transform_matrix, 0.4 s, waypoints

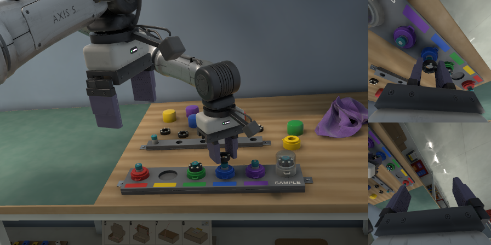R 446 50 292, 0 0 -100, 0 -100 0, 94. L 496 309 72, 0 0 -100, -68 -73 0, 30. Base. Camera 772 -411 500, -41 82 -41, 91 40 -11
right matrix: 1.000 0.000 0.000 0.446 0.000 -1.000 0.000 0.050 0.000 0.000 -1.000 0.292; gripper: 0.094
left matrix: 0.734 -0.680 -0.001 0.496 -0.680 -0.734 0.001 0.309 -0.002 0.000 -1.000 0.072; gripper: 0.030
base: 0.000 0.000 0.000

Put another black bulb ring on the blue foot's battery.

left matrix: 0.733 -0.680 -0.002 0.497 -0.680 -0.733 0.001 0.308 -0.002 0.001 -1.000 0.066; gripper: 0.027
